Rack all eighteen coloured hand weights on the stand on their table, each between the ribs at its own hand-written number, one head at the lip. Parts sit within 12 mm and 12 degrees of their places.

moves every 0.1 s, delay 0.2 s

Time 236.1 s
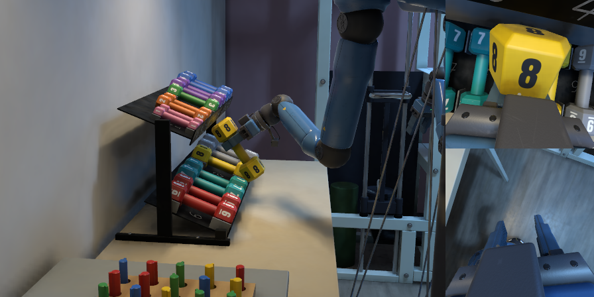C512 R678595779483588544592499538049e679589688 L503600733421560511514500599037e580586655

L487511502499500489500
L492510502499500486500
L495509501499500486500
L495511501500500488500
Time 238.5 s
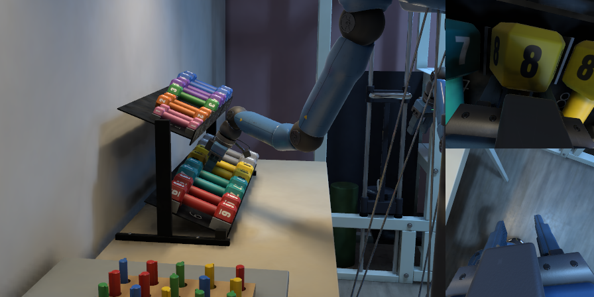C512 R678595779483588544592499538049e679589688 L486625736451587508515499599049e563577668

R499503509498507501500 L507491498
R499506515496511502500 L511483498
R499508519494514503500 L515476496
R498509522494516503500 L519475491500502500500
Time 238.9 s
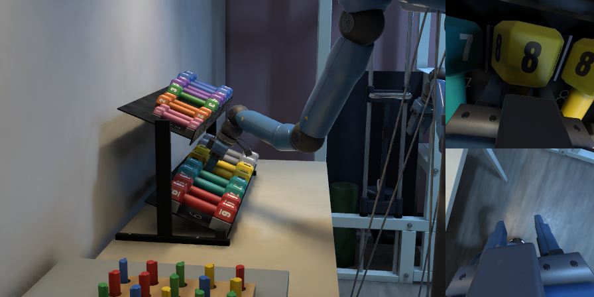C512 R678596781484588544594500533049e680589689 L488624736451587508515499599049e564578667

R498509523495517503500 L522478483499505500500
R498509523495517504500 L523484471499508500500
R497509522495517505500 L522488462500510500500
R497509522495518505500 L519490456500512500500
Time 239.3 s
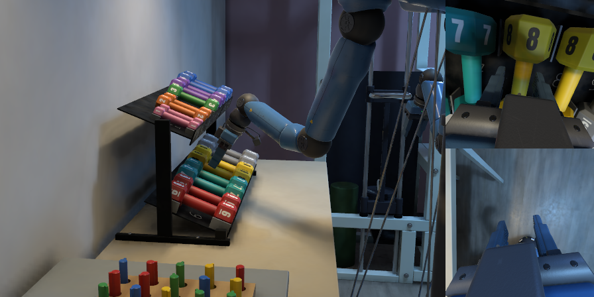C512 R677600790490592539599507510045e680589700 L496613732451587510518499598049e569581662

R497509522496517505500 L515490453500513500500
R497509522497517505500 L510489452499512500500
R498509522497517506500 L507489452499512499500
R497509522497517506500 L505488452499512499500
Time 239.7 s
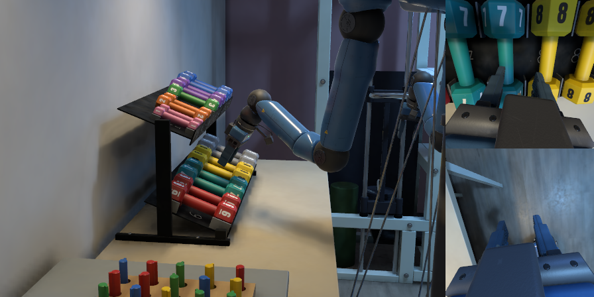C512 R676605800493594534597514482045e680587710 L504608713454587519535499593049e579588645

R497509522498517506500 L504487452499512499500
R497509523498517507500 L505488452499512499500
R497509522498517507500 L506488453499512500500
R497508522500517506500 L506489455499512500500
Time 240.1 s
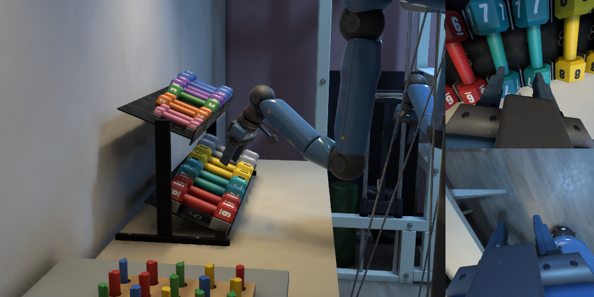C512 R675609810493595532588521457045e680585718 L507602692459587526552499585049e587589634

R497508522500517506500 L506490458499511499500
R497509522500518507500 L505493467499508499500
R496508522501517507500 L503495478499505500500
R496508522501517507500 L501498489500503500500
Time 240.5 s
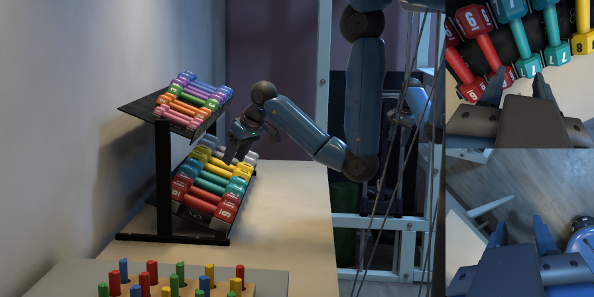C512 R673613820492594532570528435045e679583726 L510597672465588532567500574049e593589630

R497509522501517507500
R497508522502517506500
R497508522503517506500
R498507522503517506500
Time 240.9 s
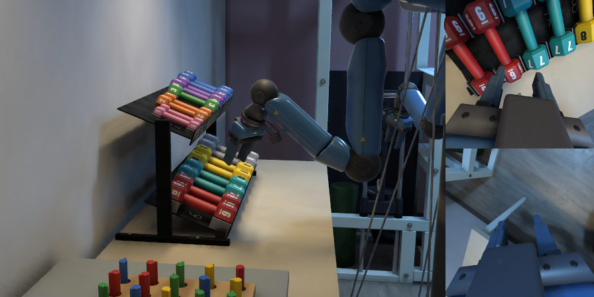C512 R672617830490593535547535419045e679580732 L511596666466588534571500570049e595589630

R498507520503516505500
R499505515503512504500
R499503510502508503500
R500501505501504501500
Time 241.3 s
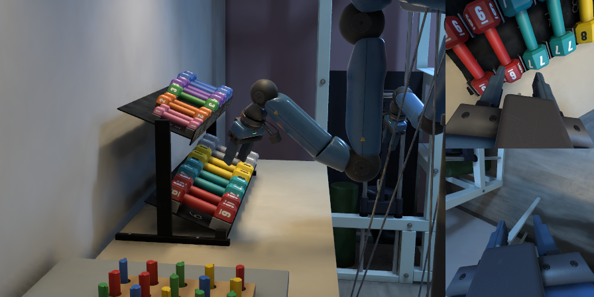C512 R671621840492591541522541412045e678577737 L510596666466588534571500571049e594589630

hold
hold
hold
B501497504
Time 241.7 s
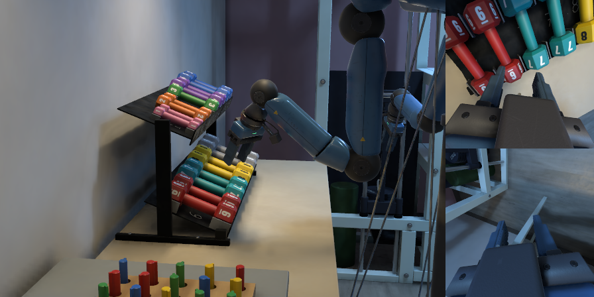C512 R670622843493590543514543411045e678576738 L510596666466588534571500571049e594589630

B503491512
B505485521
B508480528
B510475536
B512470543
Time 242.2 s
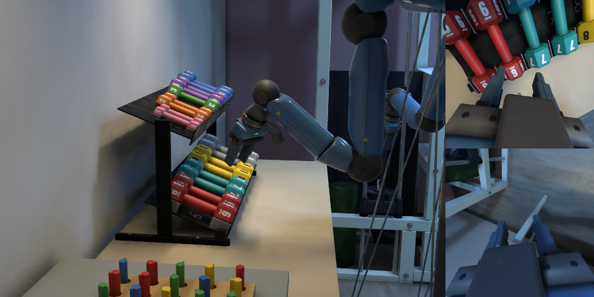C512 R665621846492590543517544412045e677577742 L512596664465588533568499573049e597589631

B514465550
L500499500 B516461557
B517457563
B519454567
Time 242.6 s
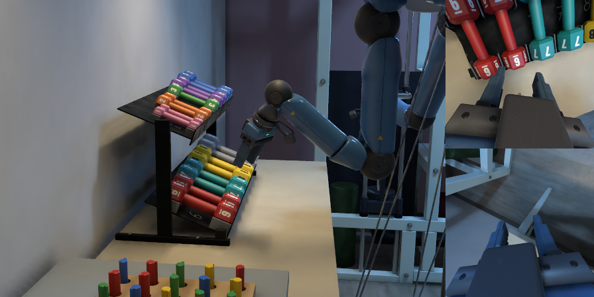C512 R647622859486590541528544415045e672577757 L518596659461588528558499581049e607589637

B521451571
B522449575
B522448577
B523447579
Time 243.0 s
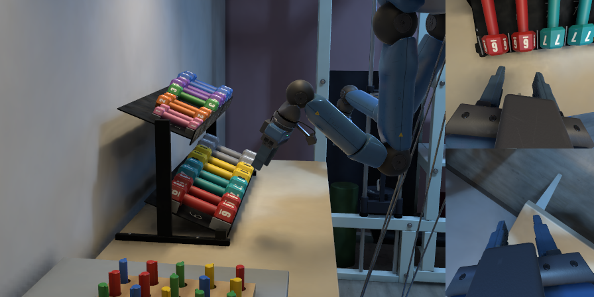C512 R615622873478590538545544422045e660577778 L530596651456588520540500592049e621589648

B524446581
B524446581
B523446579
B523447578
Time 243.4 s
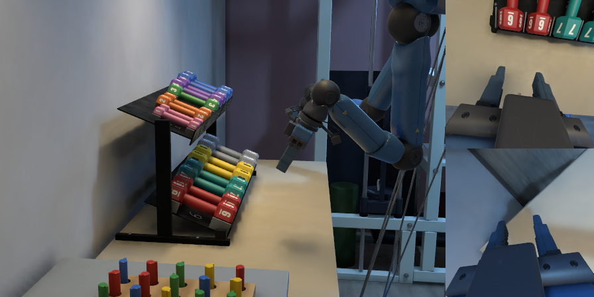C512 R573622881470590531563544436045e640577800 L545596644453588508517500599049e634589664

B522449575
B521451572
B519454568
B518457563
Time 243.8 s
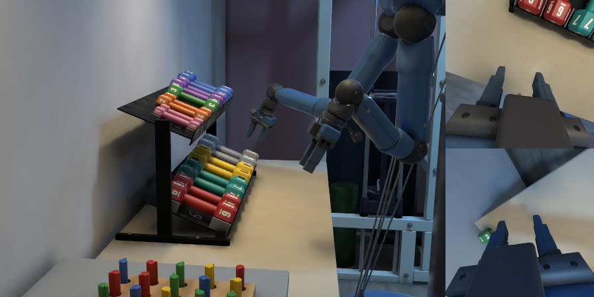C512 R531622879463590523577543453045e615577816 L561596643452588497492500600049e643589683

R500499499 B516461557
B514465551
B512470545
B509475537
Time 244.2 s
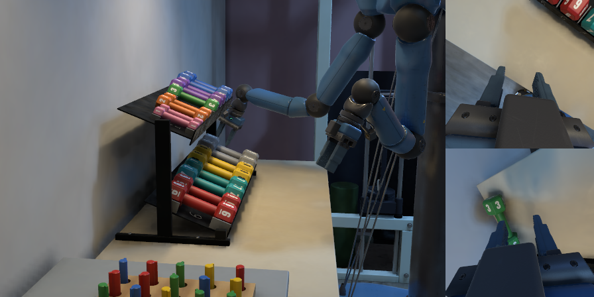C512 R498622869459590515585543469045e593577824 L574596644454588487473500596049e646589699

B507480529
B505485521
B503491513
B501496506
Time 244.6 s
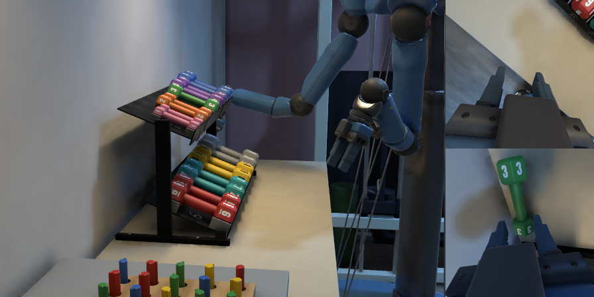C512 R479622860458590510588543479045e579577827 L581596645456588482462500592049e647589709

hold
hold
hold
hold
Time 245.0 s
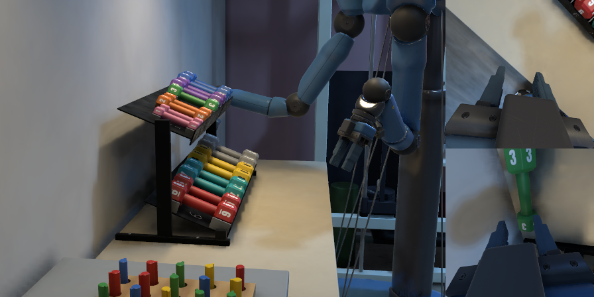C512 R476622858458590509588543481045e576577828 L583596646456588481459500591049e647589711

hold
R501505505500501500500
R503510510
R504515515500502500500
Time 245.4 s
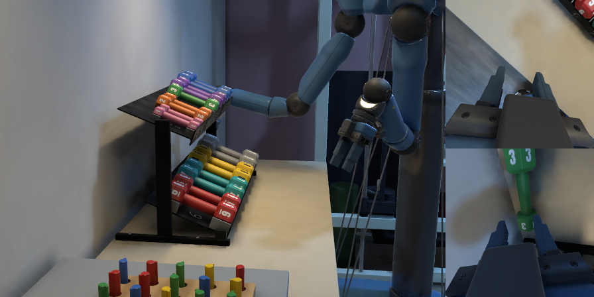C512 R476622858458590509588543481045e576577828 L583596646456588481459500591049e647589711

R503518517500502500500
R499520513
R494521508500501500500
R491521504
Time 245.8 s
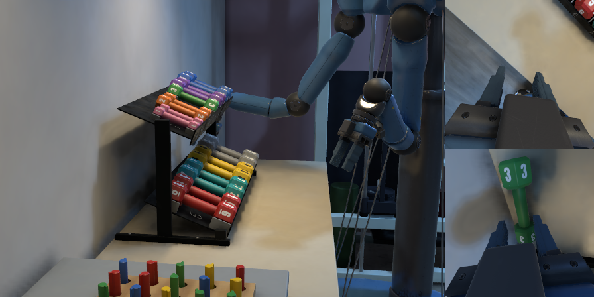C512 R477628864458590510588543479045e577576830 L583596646456588481459500591049e647589711

R490520502
R492517502
R494512502
R497506501
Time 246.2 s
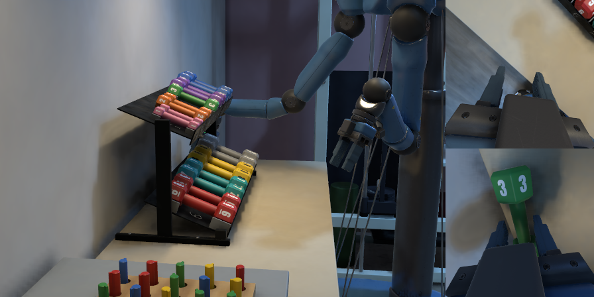C512 R474638867458590510588543478045e572573832 L583596646456588481459500591049e647589711

hold
hold
R500499500500500500460
R500500500500500500460
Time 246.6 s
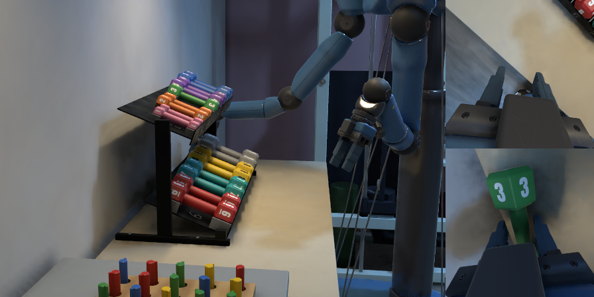C512 R472642867458590511587543478045e570571833 L583596646456588481459500591049e647589711

R500500500500500500460
hold
hold
R500499500500500500471
hold
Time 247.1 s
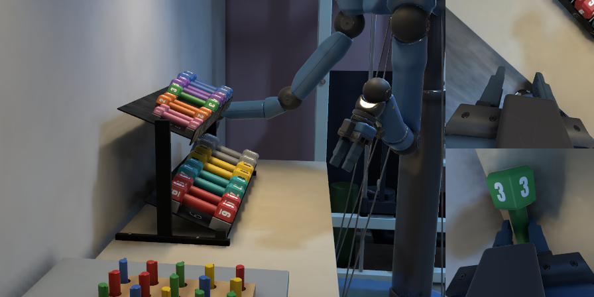C512 R472642867458590510588543478025e569571833 L583596646456588481459500591049e647589711

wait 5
R500492500
R500485500
R498476501
R499472500
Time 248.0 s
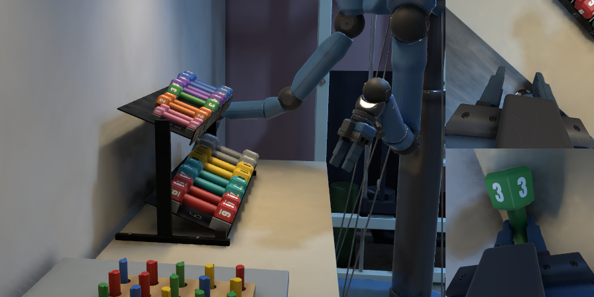C512 R473642867459591510588542478025e570571833 L583596646456588481459500591049e647589711

R501477499
R502488499
R501495500
hold
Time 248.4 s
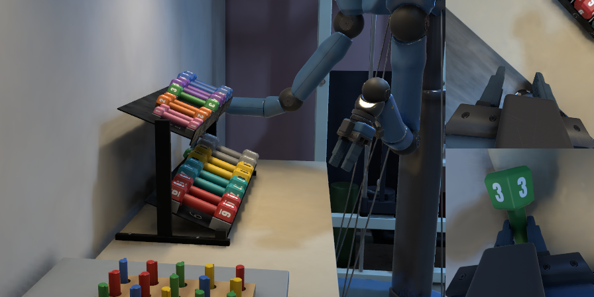C512 R472634867459591510588542478025e571572832 L583596646456588481459500591049e647589711

hold
hold
hold
hold
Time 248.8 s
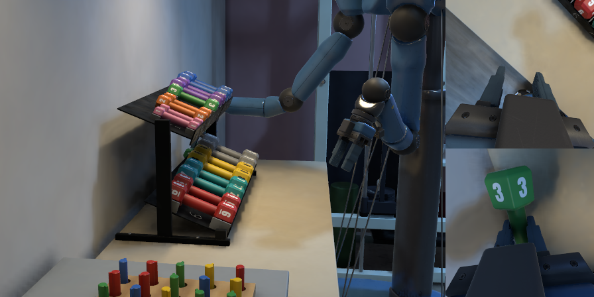C512 R472635867459591510588543478025e571572832 L583596646456588481459500591049e647589711

R501493499500500501500
R502493499
hold
R502494499
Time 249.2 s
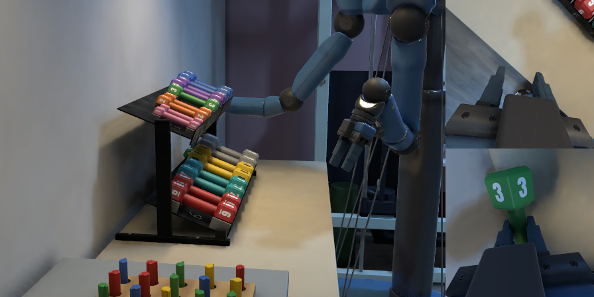C512 R472634867458590510588543478025e571572832 L583596646456588481459500591049e647589711

hold
hold
B498500498
B493500491
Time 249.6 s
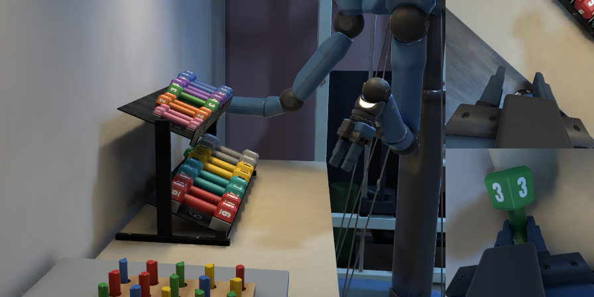C512 R472634867458590510588543478025e571572832 L583596646456588481459500591049e647589711

B490500485
B492500488
hold
hold
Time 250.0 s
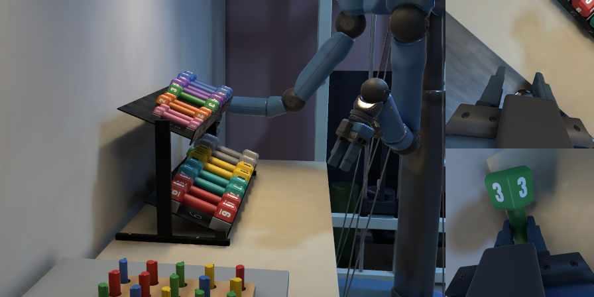C512 R477634872459590511587543476025e575572834 L582596648456588482462500592049e648589712

hold
hold
hold
hold
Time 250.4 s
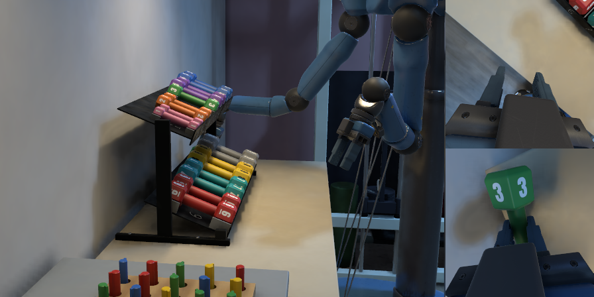C512 R479634873459590512587543475025e577572835 L582596649456588482462500593049e648589712

hold
hold
hold
R507490494501498500500
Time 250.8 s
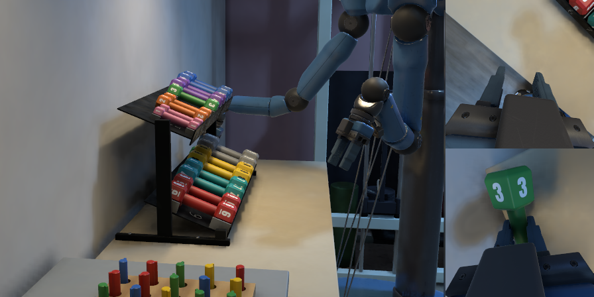C512 R479634873459590512587543475025e577572835 L582596649456588482462500593049e648589712

R515484489503496500500
R524478482505493500500
R531473476506490500500
R534470471507489499500
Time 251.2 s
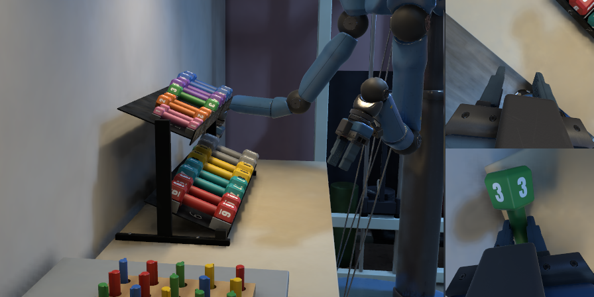C512 R481632871459590512588543479025e580575833 L582596649456588482462500593049e648589712

R534469469507489499500
R533469468508489500500
R532470467508488500500
R532471466507488500500
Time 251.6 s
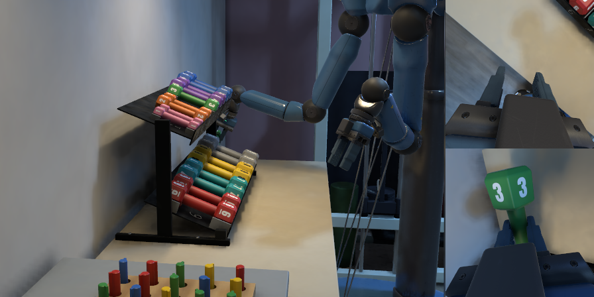C512 R495620860458590515590543497025e594583825 L582596649456588482462500593049e648589712

R531471465507489501500
R530472463508489501500
R528472461508488501500
R526473460508488502500
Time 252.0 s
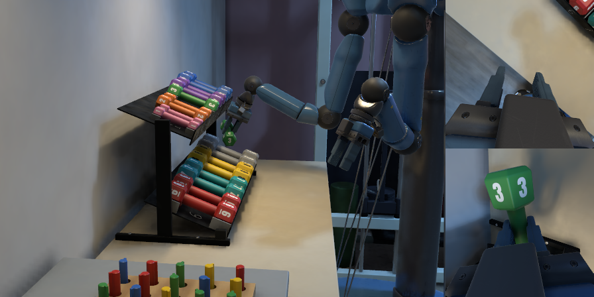C512 R508609845455588517589542518025e607588819 L582596649456588482462500593049e648589712

R525473460508488502500
R524473459507488502500
R522474457507488503500
R519475455507489503500
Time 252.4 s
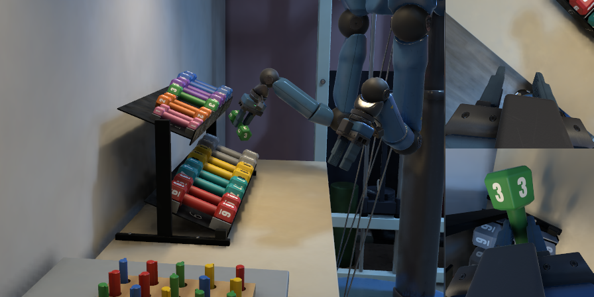C512 R520598828450584520583540539025e618589815 L582596649456588482462500593049e648589712

R517475454506488503500
R514475453506488504500
R512475452506488504500
R510475451505488504500
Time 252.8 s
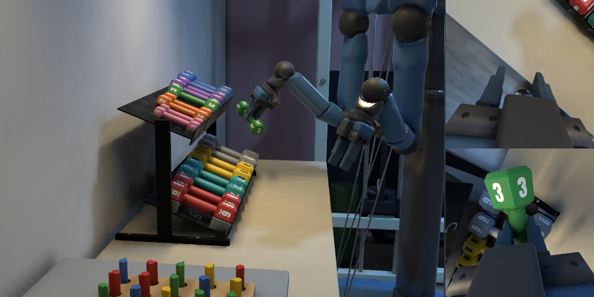C512 R528588808443580519573538557025e622589814 L582596649456588482462500593049e648589712

R507475451505488503500
R504475450504488503500
R501475450503488503500
R497476450503488503500
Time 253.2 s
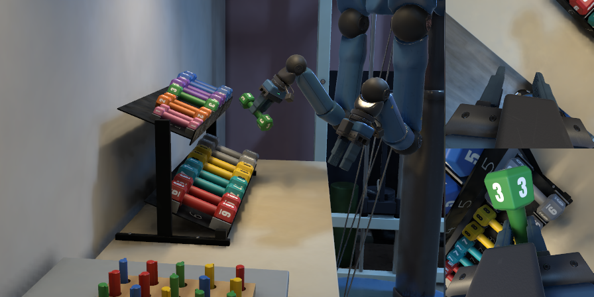C512 R531579787437576514559536572025e618589810 L582596649456588482462500593049e648589712

R495475450502489503500
R492475451501489502500
R489475452501488502500
R485475453500488501500
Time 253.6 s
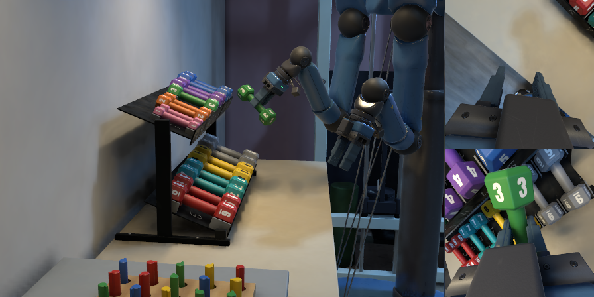C512 R530569765432573506544535583025e608586798 L582596649456588482462500593049e648589712

R482475454499489500500
R479475456498489499500
R476476458498489499500
R473477461498489498500
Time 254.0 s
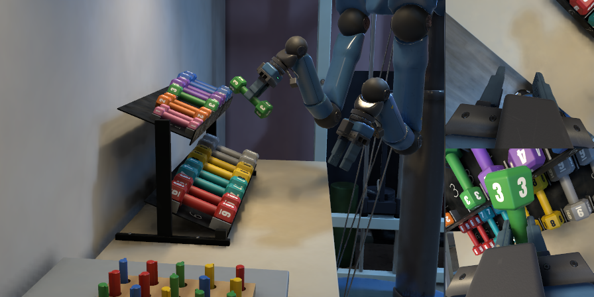C512 R523560744432573494529534589025e597579784 L582596649456588482462500593049e648589712

R470478463497489497500
R466480466497489495500
R463482469497489495500
R459484474497490494500
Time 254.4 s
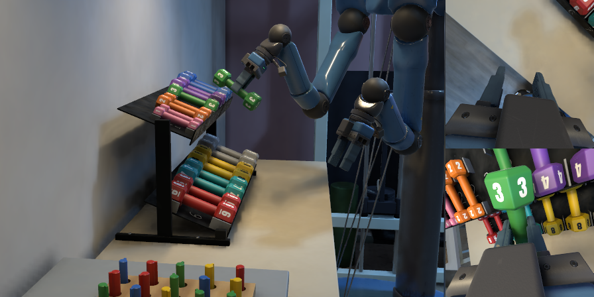C512 R510552726438576481516536592025e584568774 L582596649456588482462500593049e648589712

R458487478497490494500
R458491482497491494500
R460495487498491494500
R469497493498493495500
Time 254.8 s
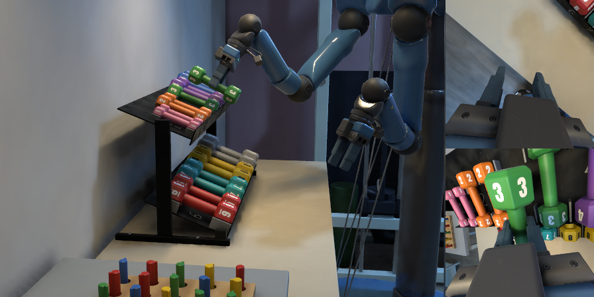C512 R492548713451581469504538592025e568553769 L582596648456588482462500593049e648589712

R480497497498496497500
R491496500
R499493501
hold
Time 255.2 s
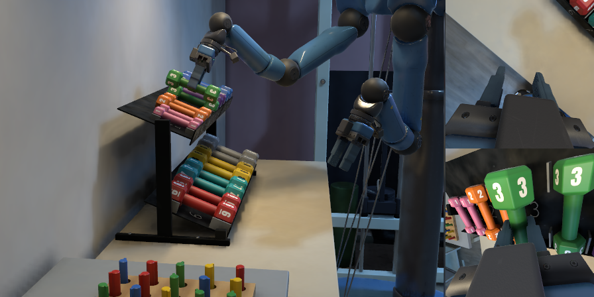C512 R477549709462585463498540592025e558539769 L582596649456588482462500593049e648589712

hold
hold
hold
R501495502
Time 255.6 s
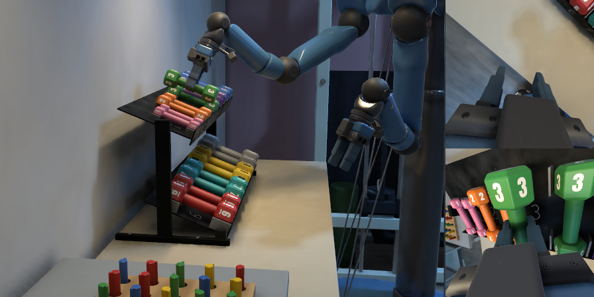C512 R477549709462584462498540592025e557539769 L582596649456588482462500593049e648589712

R502495503
hold
hold
R502495501
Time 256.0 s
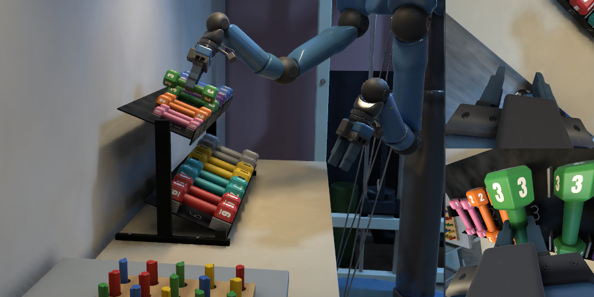C512 R476549709462584462498540592025e557539770 L582596649456588482462500593049e648589712

hold
R501498501
R499502502499499501500
R498508502
R498514502499500501500
